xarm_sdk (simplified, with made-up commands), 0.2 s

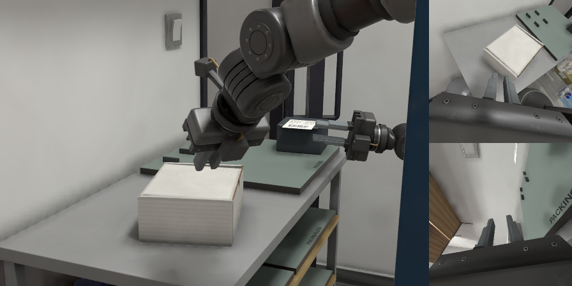R 334 -278 112, 99 -4 12, 10 -26 -96, 26. L 591 203 174, 30 -65 -70, -91 -42 0, 14. Base. Camera 573 1090 424, 1 -97 -24, -100 -1 0
right.set_servo_cartesian([334.4, -278.2, 111.9, -83.1, -14.9, -94.2])
right.set_gripper_position(204)
left.set_servo_cartesian([590.6, 203.4, 174.2, -179.7, -45.9, -65.4])
left.set_gripper_position(110)
base.move(0.0, 0.0, 0.0)

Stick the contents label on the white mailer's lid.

right.set_servo_cartesian([317.5, -314.0, 106.9, -86.5, -9.0, -99.5])
left.set_servo_cartesian([590.7, 203.5, 174.1, -179.7, -45.9, -65.4])
